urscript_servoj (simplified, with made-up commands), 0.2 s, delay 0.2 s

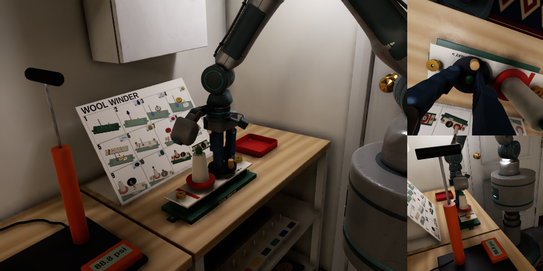R joints -27 32 115 3 32 22, 467 228 80, 0 3 -100, -5 100 3, 32. Torso joints 150. Base. Camera -129 870 517, 66 -65 -37, -71 -70 -6
servoj([-0.4665, 0.5532, 2.0067, 0.0539, 0.5616, 0.3758])
rq_move(164)
set_torso([0.150])
set_base([0.000, 0.000, 0.0000])

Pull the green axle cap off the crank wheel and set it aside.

servoj([-0.4600, 0.5559, 2.0112, 0.0540, 0.5560, 0.3690])
rq_move(235)
